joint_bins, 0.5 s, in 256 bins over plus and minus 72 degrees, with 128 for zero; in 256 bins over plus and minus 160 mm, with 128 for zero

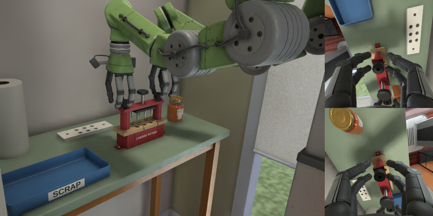R joints -24 -11 62 65 115 154 -25, 458 -28 970, 1 0 -100, -97 26 -1, 35, tips 18 -26 147, 18 25 146, -18 26 147, -18 -26 146. L joints -7 -26 85 49 127 138 -60, 468 151 969, 0 0 -100, 97 -25 0, 35, tips 18 26 146, 18 -26 147, -18 -26 147, -18 26 146. Torso joints 783. Base. Camera -202 660 1246, 65 -68 -33, -71 -70 6

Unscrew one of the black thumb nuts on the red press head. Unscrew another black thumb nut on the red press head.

125 128 126 133 119 137 193 14 128 141 125 128 111 123 128 110 123 128 145 123 127 133 129 121 129 128 58 25 128 118 125 128 143 124 128 143 123 128 113 123 124 128 128 128
